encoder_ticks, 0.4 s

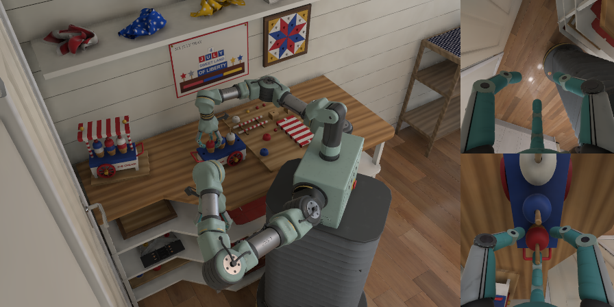R joints 97 25 -93 74 -120 113 78, 588 -149 141, -1 0 -100, -41 91 1, 48, tips 0 -32 146, 28 16 146, -28 16 146. L joints 134 71 -99 128 -108 135 -54, 304 337 278, 0 0 -100, 42 -91 0, 60, tips 0 38 147, 33 -18 146, -33 -19 147. Torso joints 321. Base. Camera -163 1065 1395, 35 -64 -68, -90 -44 -4
3153,2328,993,2889,680,3329,2938,48,0,-32,146,28,16,146,-28,16,146,3574,2859,919,3510,815,3580,1430,60,0,38,147,33,-18,146,-33,-19,147,321,0,0,2048

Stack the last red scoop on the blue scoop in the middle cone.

3213,2321,985,2866,701,3378,2899,50,0,-34,146,29,17,146,-30,17,146,3574,2859,919,3510,815,3580,1430,60,0,38,146,33,-19,146,-33,-19,146,321,0,0,2048
